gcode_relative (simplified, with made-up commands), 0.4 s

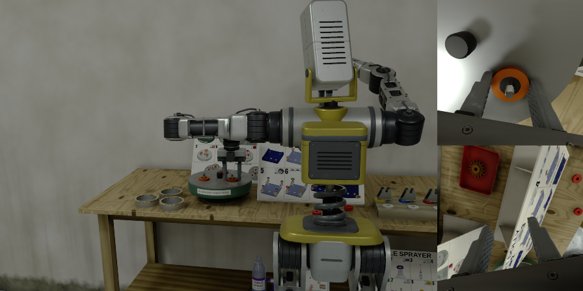R 530 -19 363, 1 0 -100, -90 -44 -1, 45. L 360 354 100, 0 0 -100, 0 -100 0, 45. Base. Camera -1278 110 594, 96 17 -21, 17 -98 -3

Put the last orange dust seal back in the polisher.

T2 G91 G1 X0.0 Y0.0 Z0.0 A0.0 B0.0 C0.0 S60.0
